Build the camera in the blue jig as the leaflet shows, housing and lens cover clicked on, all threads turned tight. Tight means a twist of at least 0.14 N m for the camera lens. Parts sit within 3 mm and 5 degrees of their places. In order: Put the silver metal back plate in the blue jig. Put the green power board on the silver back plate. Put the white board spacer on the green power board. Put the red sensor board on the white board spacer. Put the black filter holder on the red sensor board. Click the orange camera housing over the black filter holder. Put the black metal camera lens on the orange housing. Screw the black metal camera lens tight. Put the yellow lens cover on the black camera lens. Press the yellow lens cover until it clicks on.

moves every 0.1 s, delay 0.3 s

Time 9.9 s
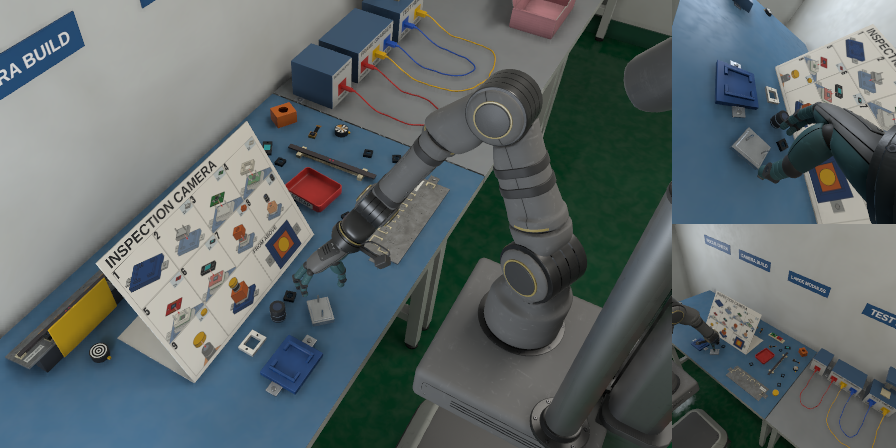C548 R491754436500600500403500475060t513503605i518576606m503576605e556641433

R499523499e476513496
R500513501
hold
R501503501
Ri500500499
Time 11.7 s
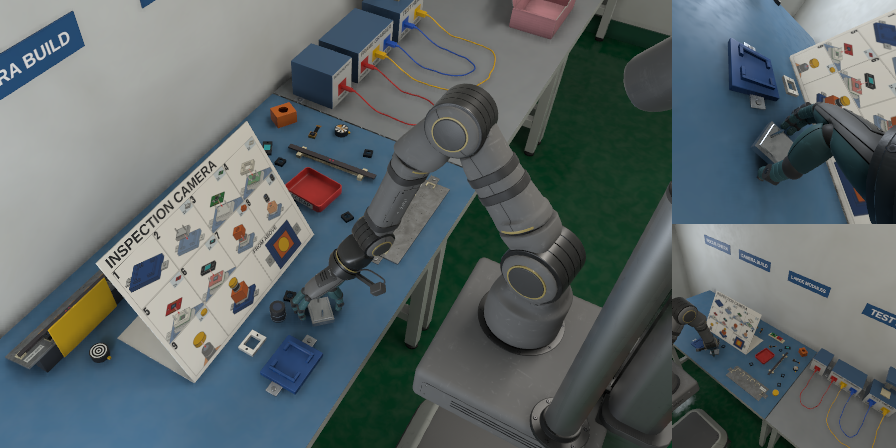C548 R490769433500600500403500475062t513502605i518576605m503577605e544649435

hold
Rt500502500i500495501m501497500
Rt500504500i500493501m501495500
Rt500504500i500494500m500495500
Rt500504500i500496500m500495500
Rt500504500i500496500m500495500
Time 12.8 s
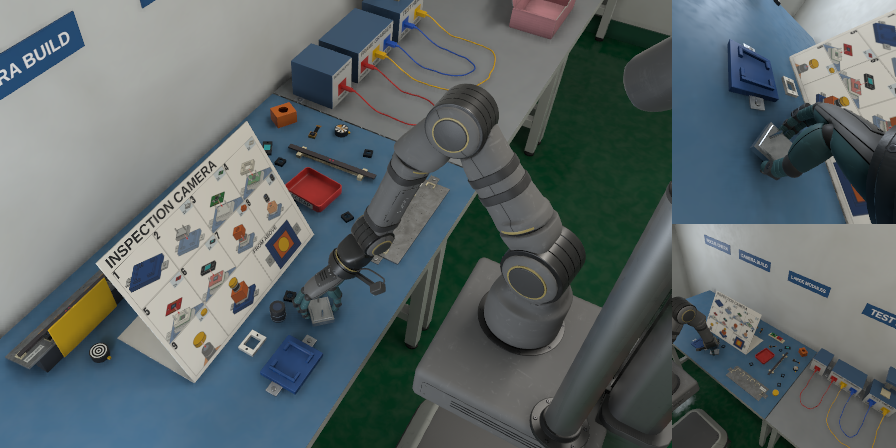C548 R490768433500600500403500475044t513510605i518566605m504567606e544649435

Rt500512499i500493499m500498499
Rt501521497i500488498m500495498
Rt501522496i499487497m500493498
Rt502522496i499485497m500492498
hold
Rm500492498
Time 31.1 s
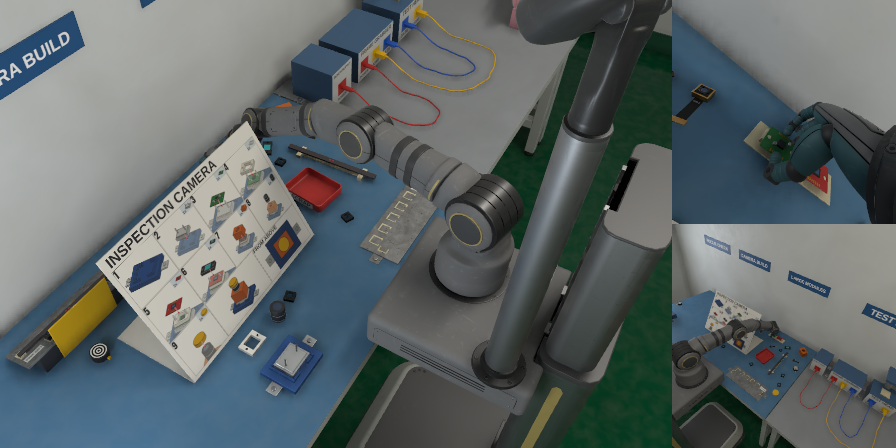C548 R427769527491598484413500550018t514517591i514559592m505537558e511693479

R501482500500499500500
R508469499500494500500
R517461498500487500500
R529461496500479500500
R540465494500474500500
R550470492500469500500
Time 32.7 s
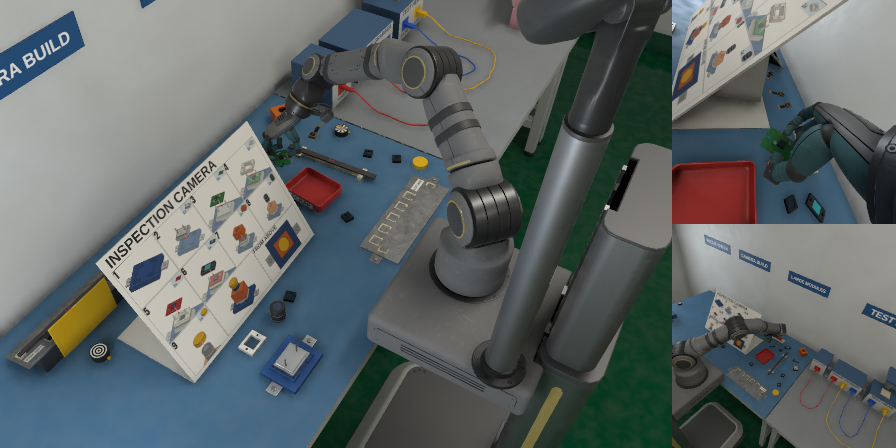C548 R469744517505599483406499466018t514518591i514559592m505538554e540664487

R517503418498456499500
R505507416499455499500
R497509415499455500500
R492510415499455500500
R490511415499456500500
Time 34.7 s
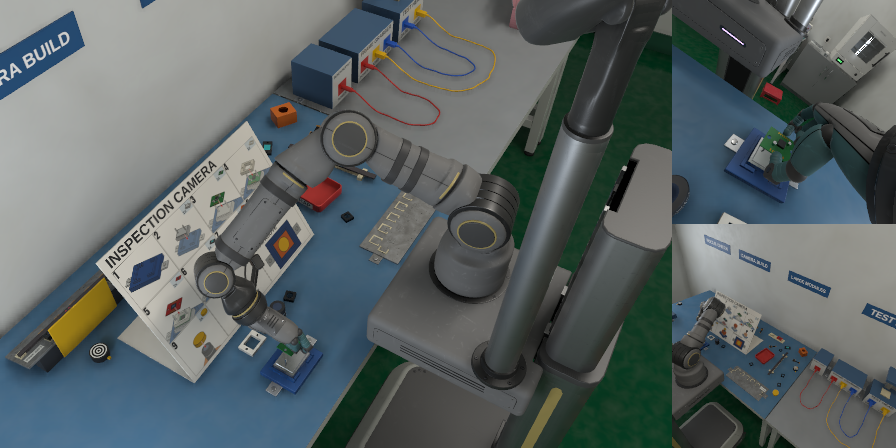C548 R478757405514598515583497444018t514518591i514559592m505538554e502671449

hold
hold
hold
R499499501
hold
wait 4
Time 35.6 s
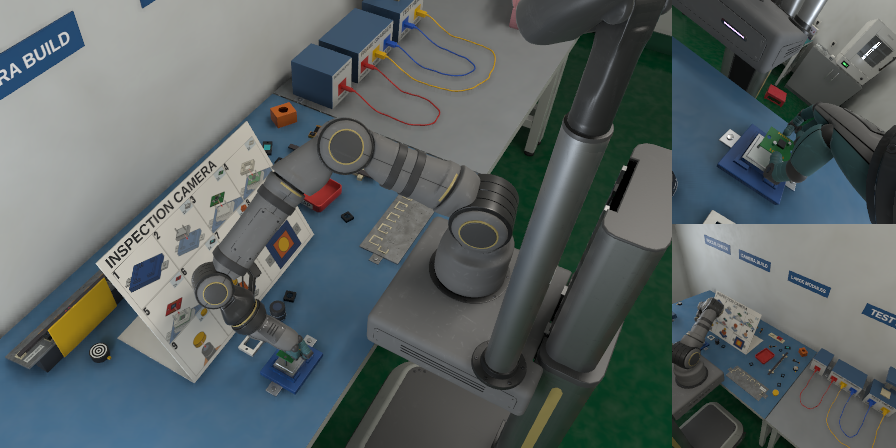C548 R478758403513598515585497447018t514518591i514559592m505538554e501672448

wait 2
R501501502500500498500
R501502503500500497500
R500506503500500496500
R500510502501500496500
R500514502
R500518501
R500518501
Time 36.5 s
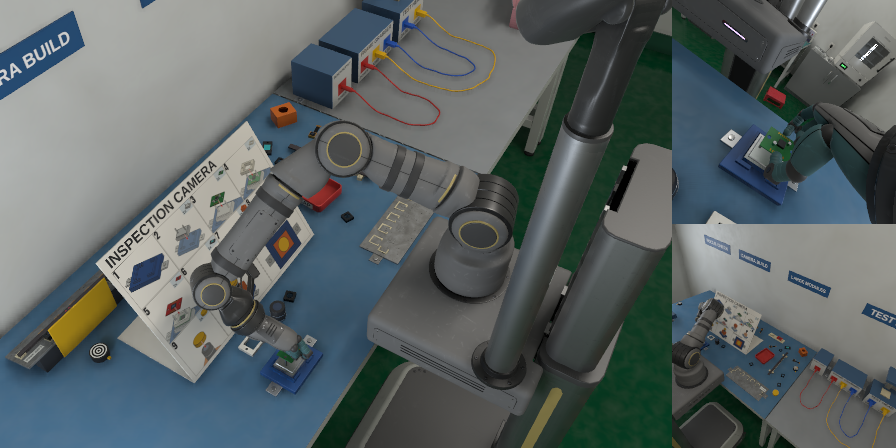C548 R478759404516597515585494447018t514518591i514559592m505538554e500673447

R501516501
R501510501
hold
hold
hold
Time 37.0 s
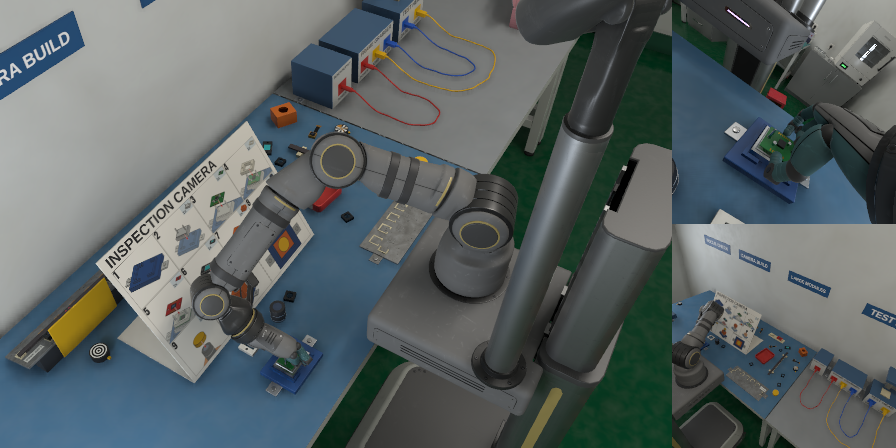C548 R478765404518597516585493447018t514518591i514559592m505538553e498678446

R500497501
R500492501
R500487501
R501483501t500502499i501494497
R501481501
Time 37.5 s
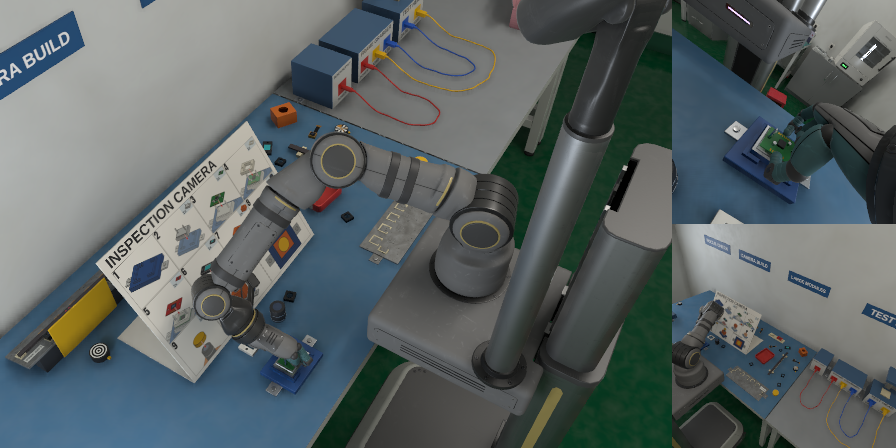C548 R478765404517597516585493447018t514518591i514559592m505538553e498678446

R501482501
R500486501
hold
hold
hold
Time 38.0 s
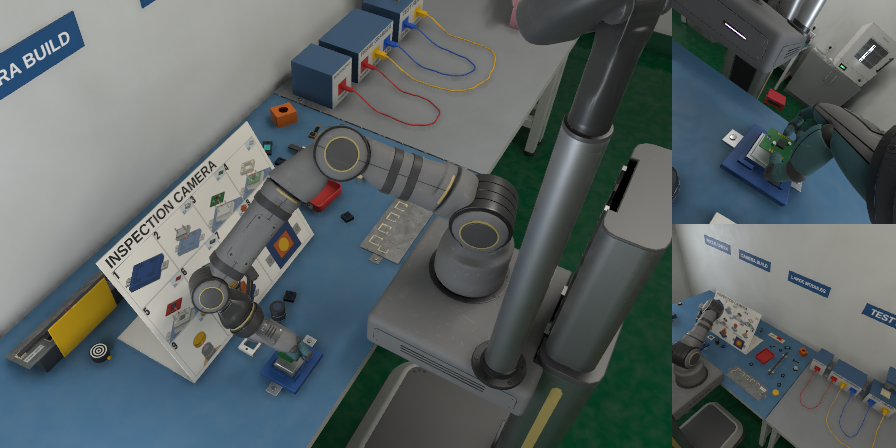C548 R478759404518597516585493447018t514517591i514559592m505538554e499675447

hold
Rt499503499
hold
hold
R500501499504498498500
R500503499507496496500
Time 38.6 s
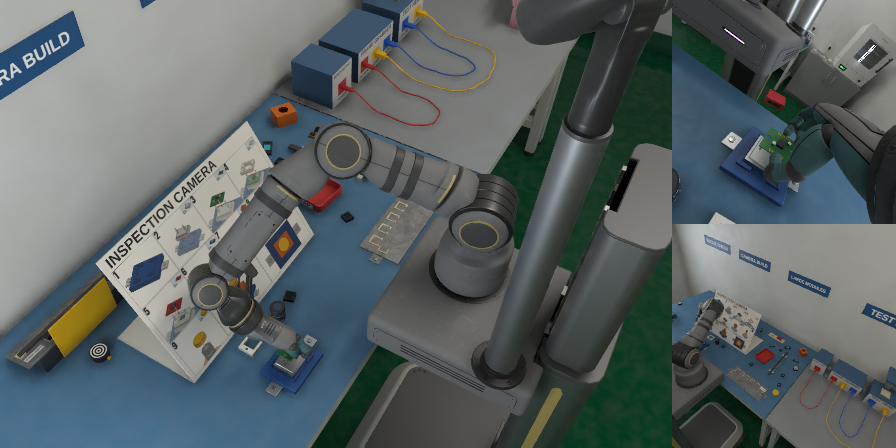C548 R478758404518597516585493447018t514517591i514559592m505538554e500674447

R500503498507496496500
hold
hold
hold
R501499501501500500500
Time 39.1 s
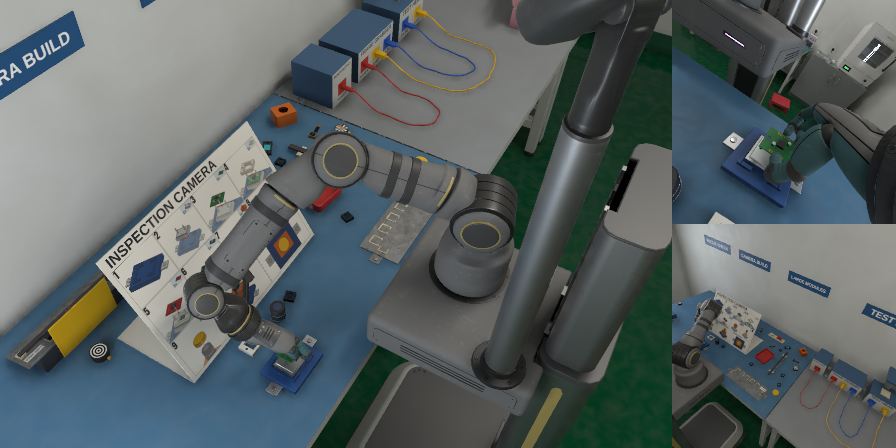C548 R478758404520595522586493449018t514517592i514559592m505538554e499676444

hold
hold
hold
R500500501
hold
hold
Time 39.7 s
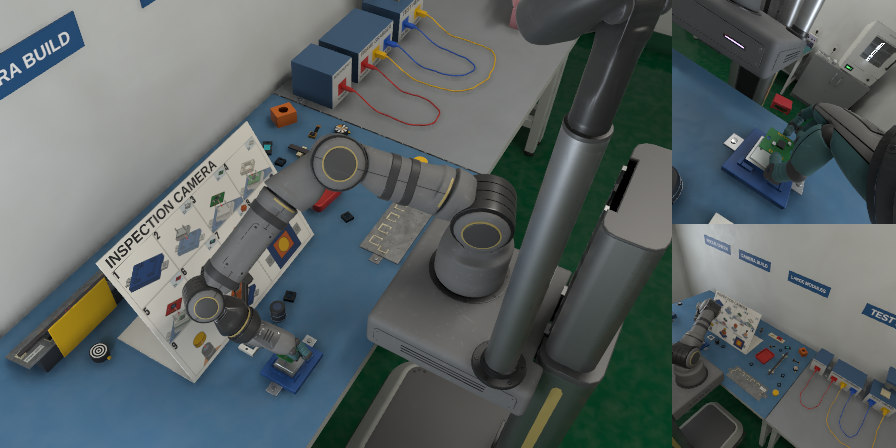C548 R478758404521595524586494450018t514517592i514559592m505538554e498676443

hold
R500502501499502500500
R500506501499503500500
R500510502
R500513501500502500500
R500516501
R501517501
R501514501
hold
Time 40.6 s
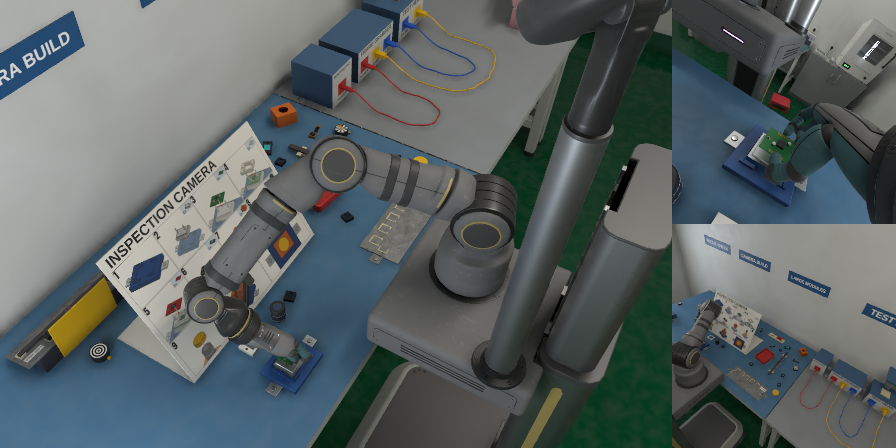C548 R478761404522595523585493447018t514517592i514559592m505538554e498678443

hold
hold
hold
R499498502
R499493502
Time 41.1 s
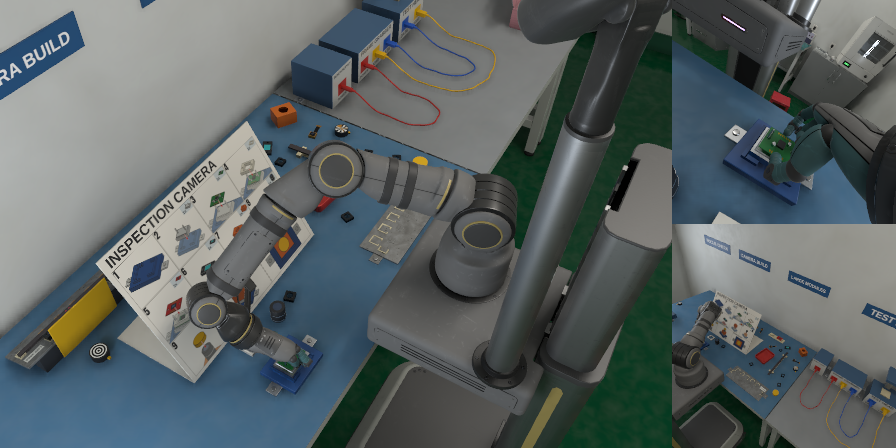C548 R478765404521595523585494447019t514517592i515558591m505539552e497680443

R500488501
R500484501
R501481501t500503498i500496499
R501482501
R500486501
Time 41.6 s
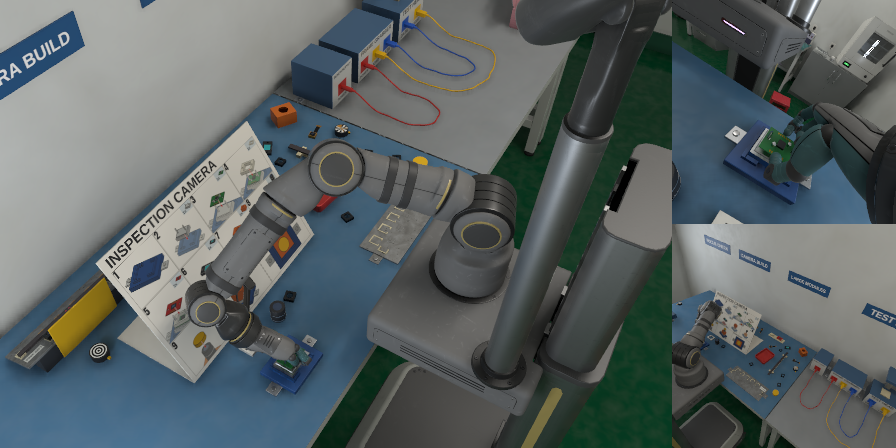C548 R478763404521595523585494447019t514517592i515558591m505538554e497679443

hold
hold
hold
hold
hold
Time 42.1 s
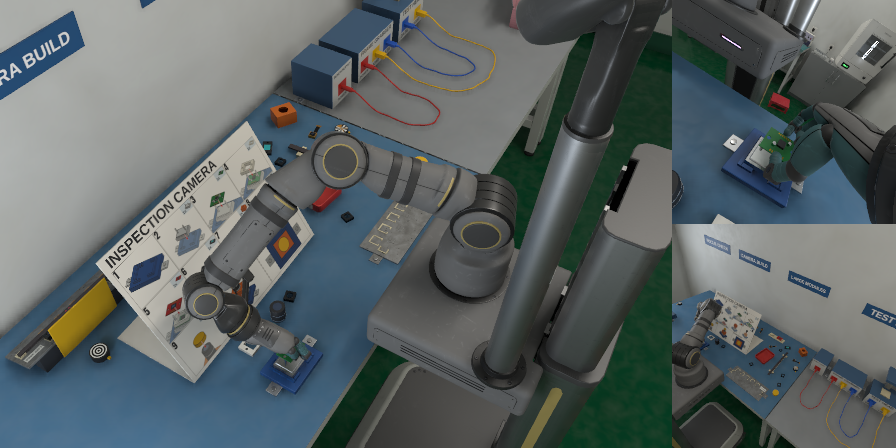C548 R478758404522595523585494447018t514517591i514559592m505538554e499676444

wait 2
R501502501
R501504501500499500500
R501507501
R501510501
R501514501
R501517500
R500517500
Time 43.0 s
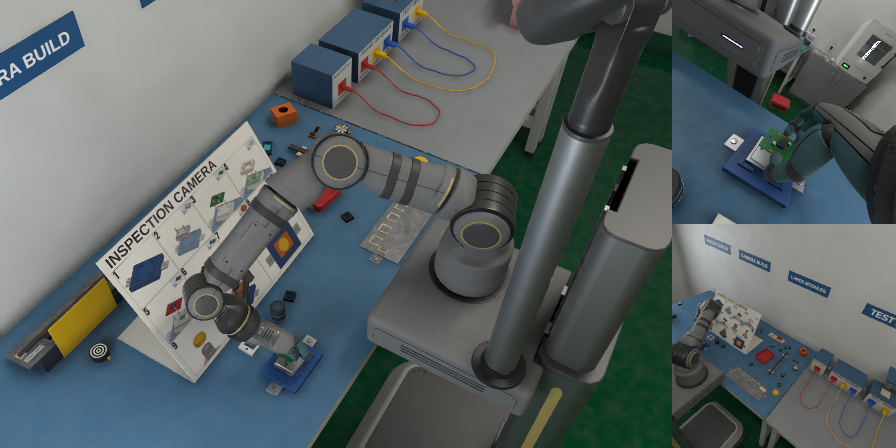C548 R478759404522595523585494448018t514517591i514559592m505538554e498676443

R500515500
hold
hold
R500505501
hold
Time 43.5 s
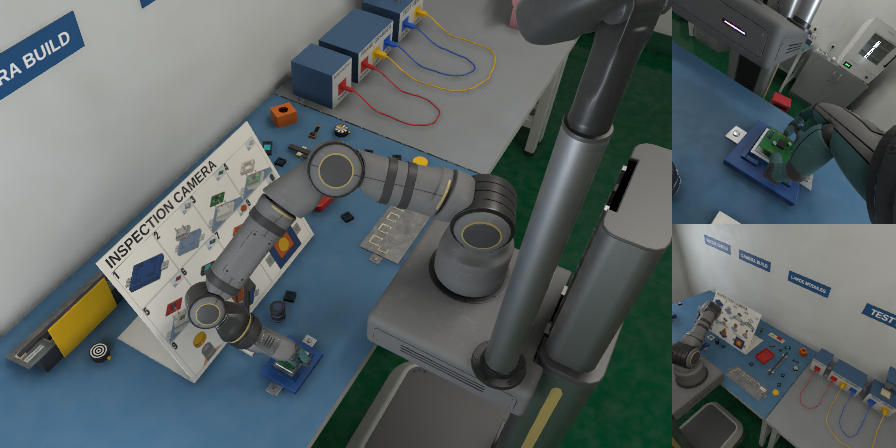C548 R478764404522595523585493448018t514517591i514559592m505538553e497680442

hold
R500502501498500501500
R500501501495500502500
R501500502493500504500
R501500502491500505500
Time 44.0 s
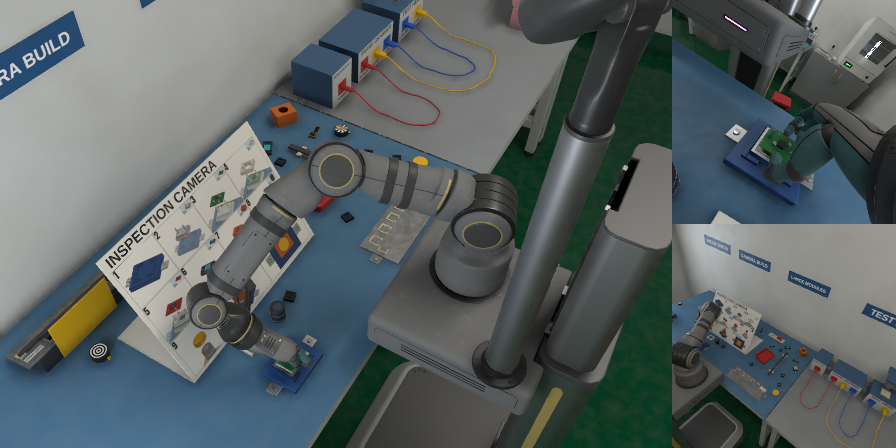C548 R478765404521595523585494448019t514517591i514559592m505539552e497680443

R501501502490500506500
R501501502489500506500
R501502502490500506500
R501501501492500505500
R501501501
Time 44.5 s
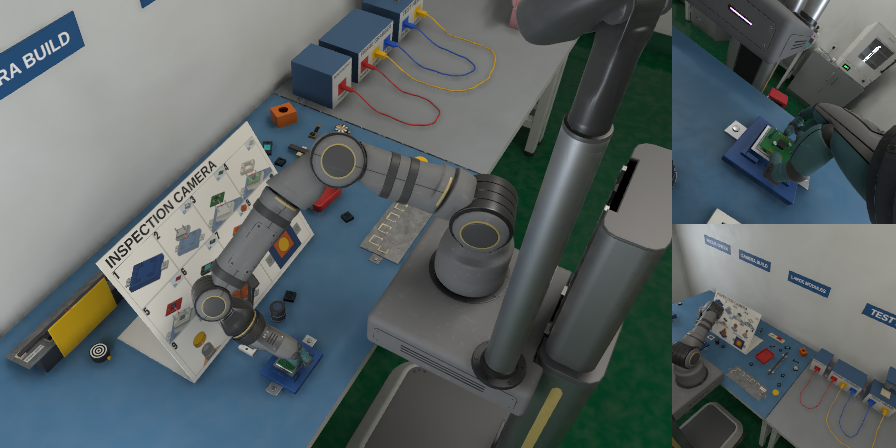C548 R478765404516598515586494449019t514517591i514559592m505538554e498678447

hold
hold
hold
hold
hold
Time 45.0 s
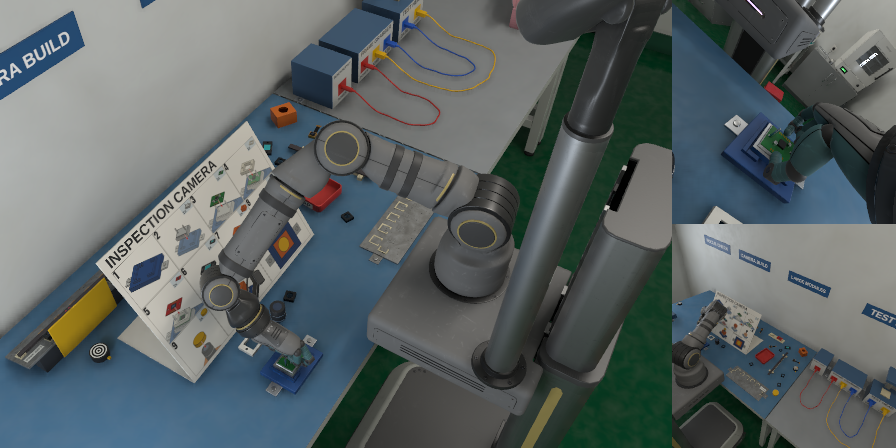C548 R478765404510599505586494450018t515517591i514559592m505538554e500676451

R501501501
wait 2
Rt499502499i500497499
Rt500500501i500499500
Rt500499500i500501500
Rt500498500i500502500
Rt500497500i500503500
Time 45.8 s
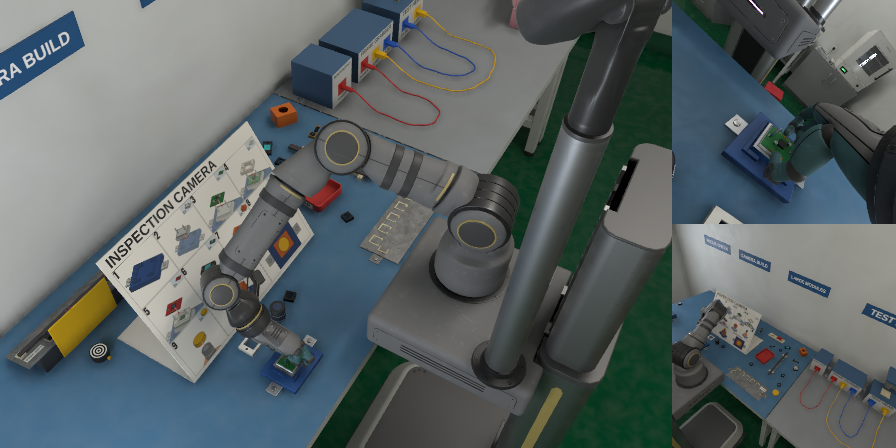C548 R478766404510599505586494450018t514518591i514559592m505538554e500676451

Rt500496501i500503500
Rt497493501i499506500m500499503
Rt497492500i499505499m500499505
Rt496492500m500499506
Rt500499500m500500505
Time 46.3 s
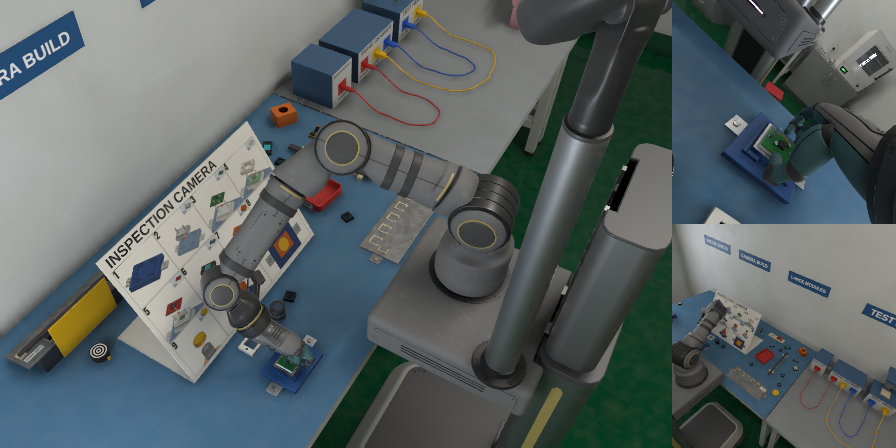C548 R478766404510599505586494450021t514516590i514562592m505538554e500676451

Rt501502500
Rm500500502
hold
Rt501501500
hold
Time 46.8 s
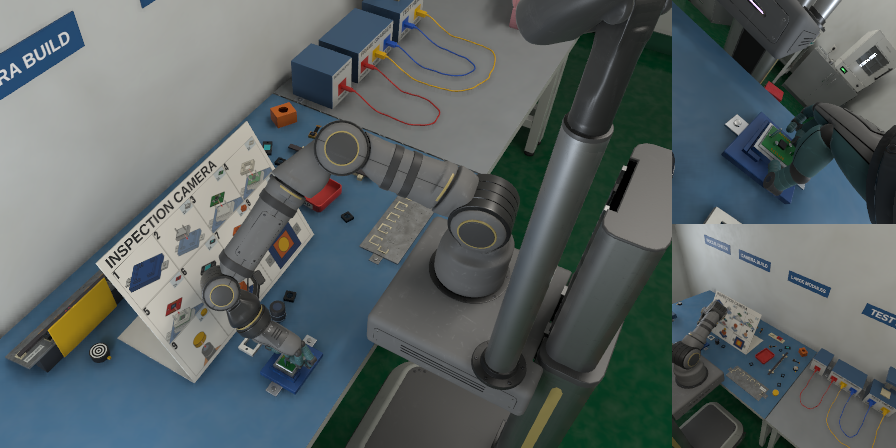C548 R478766404510599505586494450029t512510591i513567591m505537561e500676451

hold
R500491501
R500481501499501500500
R500468501499504500500
R500459501499508501500
R498458503500519501500
R495462506500530502500
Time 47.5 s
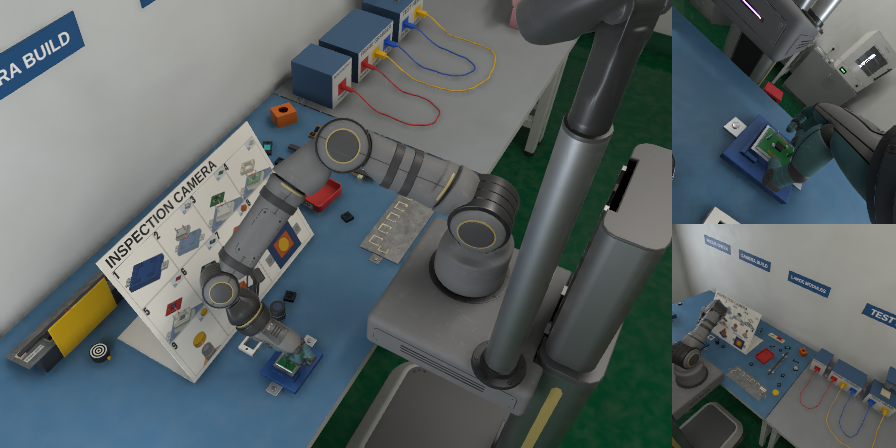C548 R478763404510599505586494449028t513511591i513567591m505536562e500675452

R488474511500538502500
R482484516499542502500
R477492519499544503500
R475496522500544503500
R474497522501545503500
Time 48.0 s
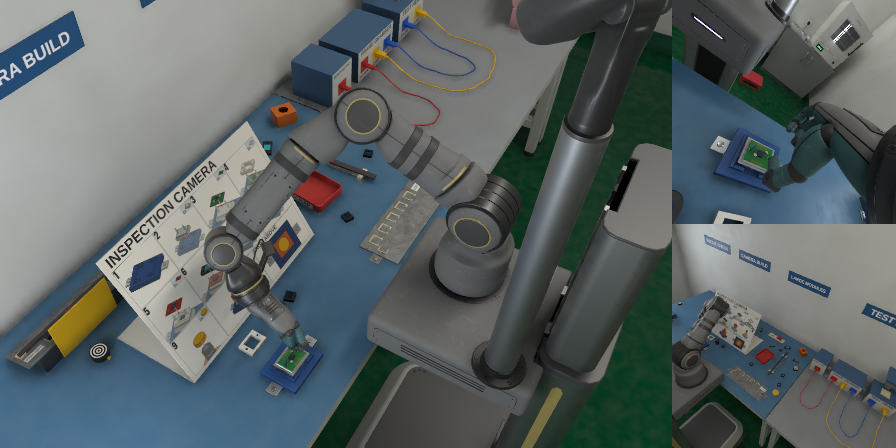C548 R476750405508600502567496426028t513511591i513567591m505536562e508665457

R474498522501545503500
R474498522501545503500
R474499522501544503500
R476503520502544503500
R478508518502543502500
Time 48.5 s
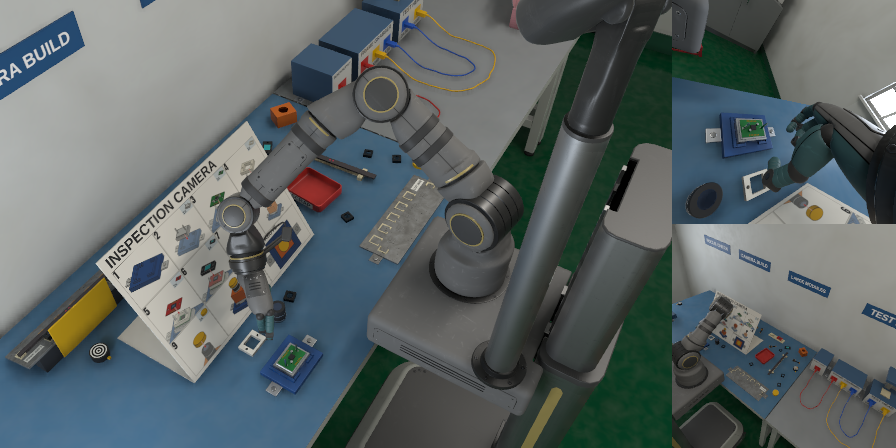C548 R466748413505600498514498401028t513511591i513567591m505536562e516659464

R485512513502538502500
R491514509502531502500
R496510505501520501500
hold
hold
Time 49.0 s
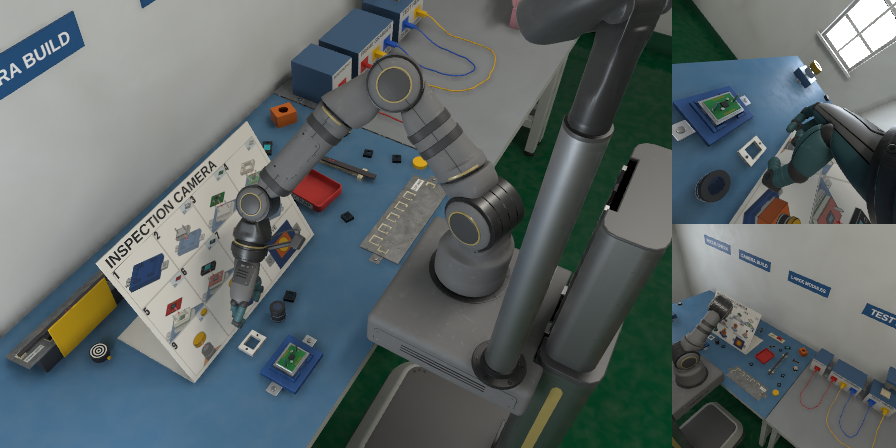C548 R457750419501600499460500408028t513511591i513567591m505536562e522654466

R500501501
hold
hold
hold
hold
R500500499
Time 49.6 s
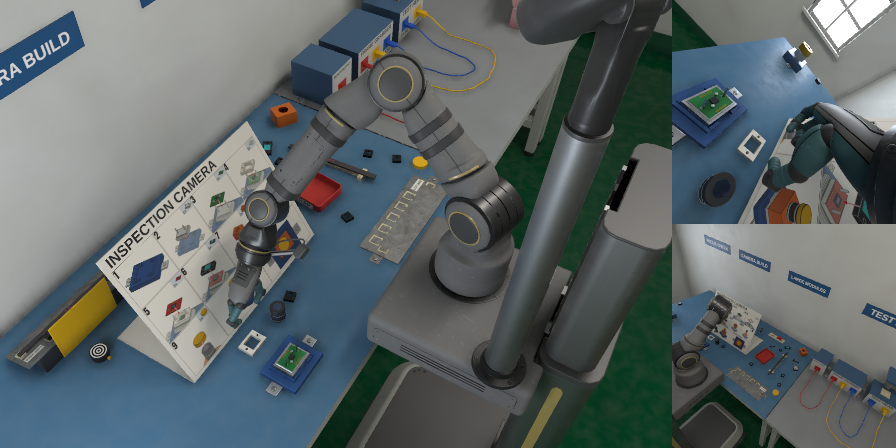C548 R457753420500600500448500414028t513511591i513567591m505536562e522654466

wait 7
Ri500501502m500500501
Rt501497506i500506508m500501510
Rt502489512i502514513m499508527
Rt502482512i503517510m498532539
Rt499482506i505512505m499550531
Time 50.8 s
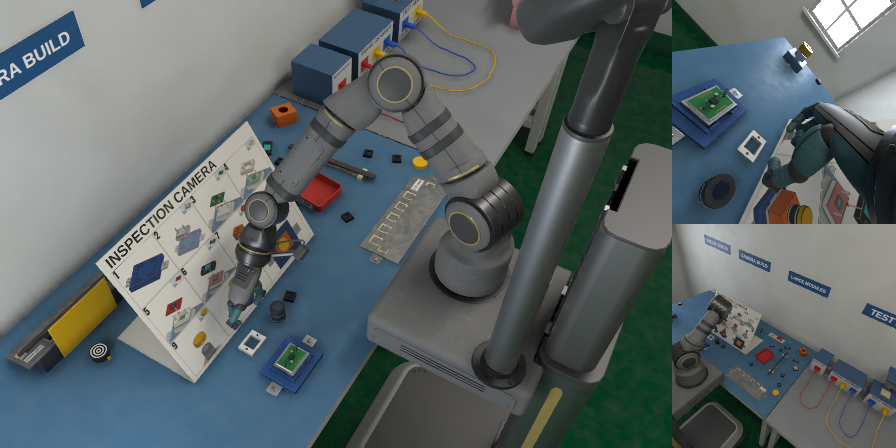C548 R457753420500600500448500414028t513511591i513568593m505536563e522654465

Rt499489501i504507500m500539515
Rt498495499m500524502
Rm500511500
hold
Ri500501500m500503500
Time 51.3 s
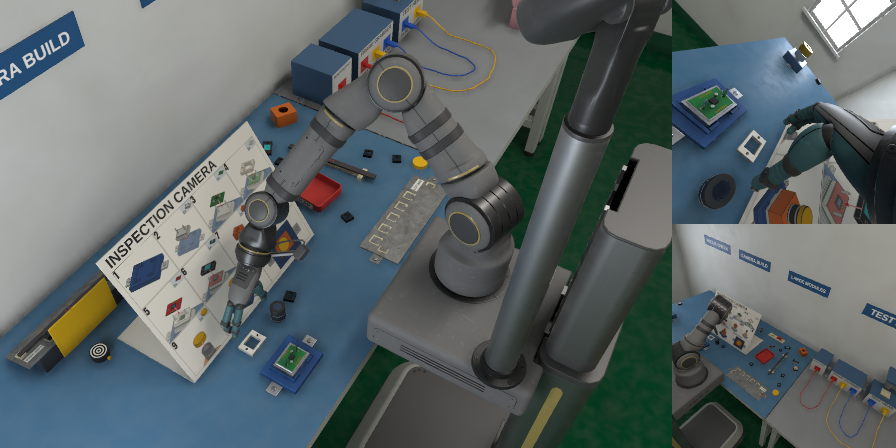C548 R457753420500600500448500414081t514491604i518588604m504581605e522654465

R501502499t500508501i500492501m500496499
R502513495t500510502i500490502m500490500
R502526490t500509501m500488500
R503535487t500506500i500494500m500494500
R503539486500499500500t500504500m500495500
R502535490i499500500m500499500
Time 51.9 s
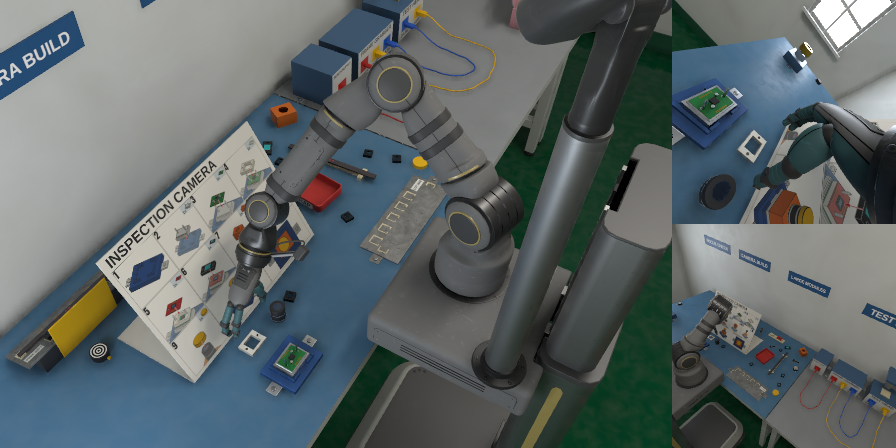C548 R457754419500600500448500414075t513496604i518582605m504585605e521654466

R502529493t500507500i500497500m500496500
R501519497t500501500i500499500m500499500
hold
hold
hold
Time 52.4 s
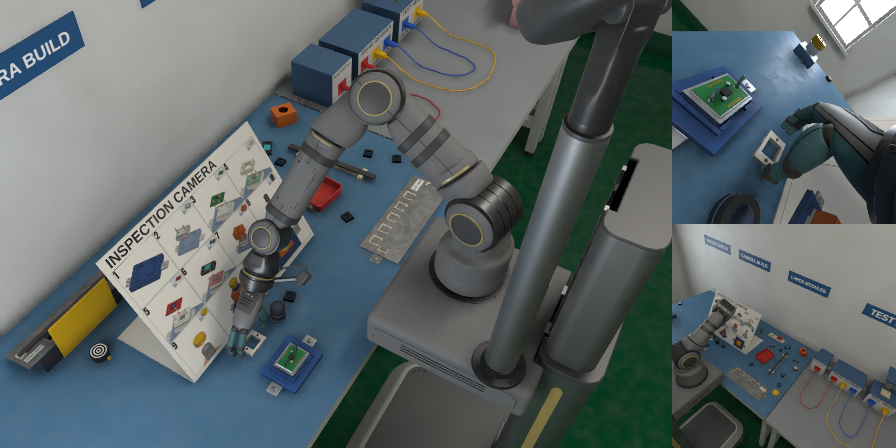C548 R458767415501600500449500414061t513503605i518577605m504576605e514663467

hold
R500501501t500503500i500497500m500497500
Rt500505500i500495500m500495500
Ri500495500
Rt500505500i500495500m500495501
Rt500505500i500495500m500495500
Rt500505500i500495500
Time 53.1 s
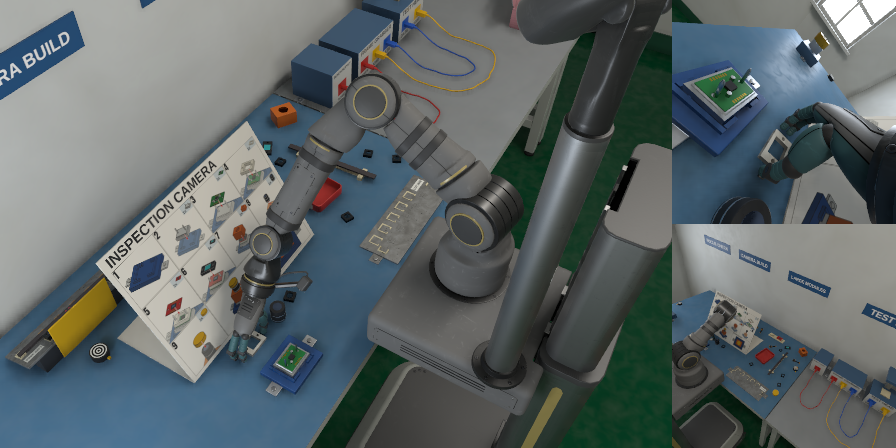C548 R458769414500600500449500414057t513504605i518574605m504574605e513665467

Rt500505500i500495500m500495500
Ri500495500m500495500
Rt500505500m500495500
Ri500495500m500498500
Rt499500500i500495500m500501500
